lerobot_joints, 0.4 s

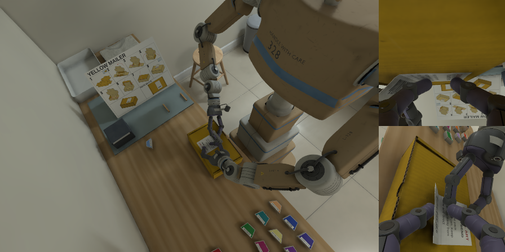R joints 35 37 -85 99 -2 -13 85, 365 -25 102, 41 77 -49, 76 1 64, 14, tips 0 -16 146, 0 14 147. L joints 65 16 -117 60 -3 28 -32, 427 -4 88, 2 -83 -56, 100 1 3, 23, tips 0 19 145, 0 -20 146. Torso joints 619. Base. Camera 589 305 950, -14 -46 -88, -87 49 -11
{"right_j1.pos": 34.8, "right_j2.pos": 36.6, "right_j3.pos": -84.8, "right_j4.pos": 99.4, "right_j5.pos": -1.9, "right_j6.pos": -12.5, "right_j7.pos": 85.5, "right_grip.pos": 11, "right_thumb_x.pos": 0.0, "right_thumb_y.pos": -15.6, "right_thumb_z.pos": 146.1, "right_index_x.pos": 0.0, "right_index_y.pos": 14.5, "right_index_z.pos": 146.9, "left_j1.pos": 65.3, "left_j2.pos": 15.6, "left_j3.pos": -116.8, "left_j4.pos": 60.1, "left_j5.pos": -3.5, "left_j6.pos": 28.2, "left_j7.pos": -32.0, "left_grip.pos": 18, "left_thumb_x.pos": 0.0, "left_thumb_y.pos": 18.9, "left_thumb_z.pos": 145.5, "left_index_x.pos": 0.0, "left_index_y.pos": -20.4, "left_index_z.pos": 146.4, "t1.pos": 619.3, "forward.pos": 0.0, "left.pos": 0.0, "turn_left.pos": 0.0}

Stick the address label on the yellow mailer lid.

{"right_j1.pos": 33.9, "right_j2.pos": 37.6, "right_j3.pos": -84.8, "right_j4.pos": 102.1, "right_j5.pos": -1.3, "right_j6.pos": -13.9, "right_j7.pos": 84.8, "right_grip.pos": 29, "right_thumb_x.pos": 0.0, "right_thumb_y.pos": -30.6, "right_thumb_z.pos": 145.1, "right_index_x.pos": 0.0, "right_index_y.pos": 22.8, "right_index_z.pos": 146.8, "left_j1.pos": 64.9, "left_j2.pos": 15.0, "left_j3.pos": -117.2, "left_j4.pos": 59.3, "left_j5.pos": -3.9, "left_j6.pos": 28.2, "left_j7.pos": -31.9, "left_grip.pos": 22, "left_thumb_x.pos": 0.0, "left_thumb_y.pos": 24.8, "left_thumb_z.pos": 147.5, "left_index_x.pos": 0.0, "left_index_y.pos": -20.1, "left_index_z.pos": 146.6, "t1.pos": 619.0, "forward.pos": 0.0, "left.pos": 0.0, "turn_left.pos": 0.0}
